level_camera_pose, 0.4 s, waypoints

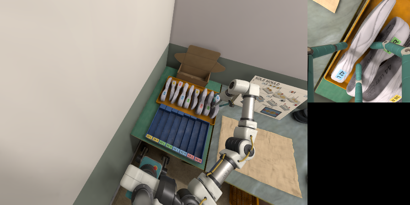R 537 819 375, 7 100 3, -93 5 37, 57, tips 0 -35 199, 30 17 199, -30 17 199. Base. Camera 905, -1 90 44, 100 1 0
R634705344507600503407505537057t500500500i500500500m500500500 B500500500

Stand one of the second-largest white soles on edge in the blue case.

R635706343507600503407505537033t500514500i489493500m511493500
